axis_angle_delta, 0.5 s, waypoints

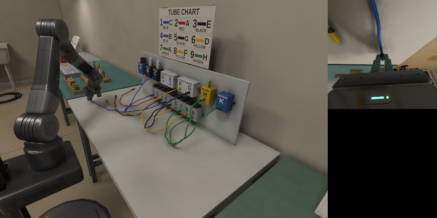R 383 466 895, -14 56 -82, -97 -25 0, 11. Base. Camera 106 -821 1422, 53 72 -45, 81 -59 1

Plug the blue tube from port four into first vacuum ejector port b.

position: 10.3 -5.9 7.2; rotation: 0.00 0.00 -1.00 32.4; gripper: 0.0
base: 0.0 0.0 0.0
